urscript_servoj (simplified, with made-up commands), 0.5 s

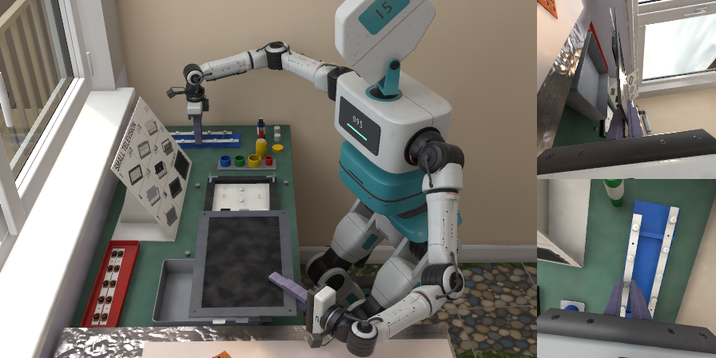R joints 84 80 -91 72 -89 83 17, 417 -605 774, 0 0 -100, -42 -91 0, 16. L joints 25 40 0 69 -55 83 -171, 546 279 897, 34 -94 0, 0 0 100, 7. Torso joints 250. Base. Camera 1020 1228 1949, -35 -73 -58, -90 44 -1
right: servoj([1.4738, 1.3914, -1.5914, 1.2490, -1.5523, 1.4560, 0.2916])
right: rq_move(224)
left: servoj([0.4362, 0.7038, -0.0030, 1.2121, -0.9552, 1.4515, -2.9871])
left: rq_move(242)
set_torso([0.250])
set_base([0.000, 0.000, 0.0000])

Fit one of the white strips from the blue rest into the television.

right: servoj([1.6321, 1.4353, -1.4619, 1.3313, -1.6045, 1.7314, 0.2854])
right: rq_move(255)
left: servoj([0.4310, 0.6946, 0.0054, 1.2076, -0.9403, 1.4540, -2.9974])
left: rq_move(255)
set_base([0.000, 0.000, -0.0005])
